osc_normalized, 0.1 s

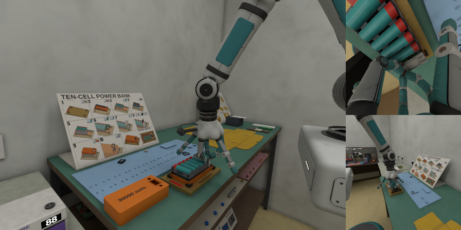R 420 -31 56, -3 -14 -99, -13 -98 14, 7, tips 0 -11 132, 107 -35 134, 7 9 133, -7 9 133, -108 -35 134. Base. Camera 221 526 305, 53 -83 -16, -84 -54 3

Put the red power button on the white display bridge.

[0.000, 0.000, 0.000, 0.000, 0.000, 0.000, 0.88, 0.000, 0.000, 0.000, 0.000, 0.000, 0.000, 0.000, 0.000, 0.000, 0.000, 0.000, 0.000, 0.007, -0.001, 0.003, 0.000, 0.000, 0.000]
